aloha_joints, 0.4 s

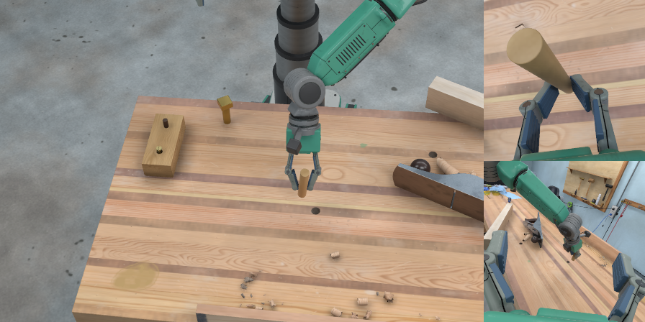R joints 139 56 58 144 2 24 113, 411 -84 364, 57 82 -7, 82 -57 3, 116. L joints 114 8 44 72 99 47 -110, 707 131 86, 48 6 -87, 13 -99 0, 19. Torso joints 339. Camera 1765 320 1481, -61 -18 -77, -21 98 -7
[1.987, 0.139, 0.775, 1.264, 1.722, 0.827, -1.918, 0.16, 2.419, 0.975, 1.009, 2.508, 0.033, 0.421, 1.979, 1.00, 0.339]

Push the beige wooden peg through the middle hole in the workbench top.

[1.926, 0.151, 0.792, 1.186, 1.777, 0.881, -2.051, 0.00, 2.419, 0.976, 1.009, 2.508, 0.033, 0.421, 1.979, 1.00, 0.339]
